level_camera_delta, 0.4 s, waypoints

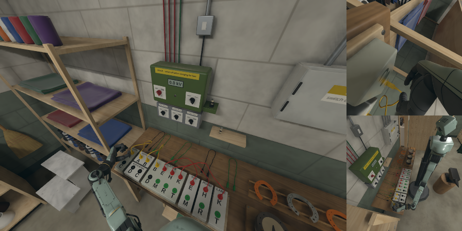R -329 730 526, 77 18 61, -62 0 78, 12, tips 22 35 129, 23 78 131, 8 52 89, -13 48 79. Base. Head -62 38. Camera 839, 0 62 79, 100 0 0

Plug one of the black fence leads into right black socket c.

R498451503490504514500t501500500i500499500m500500500r500500500 B500500500
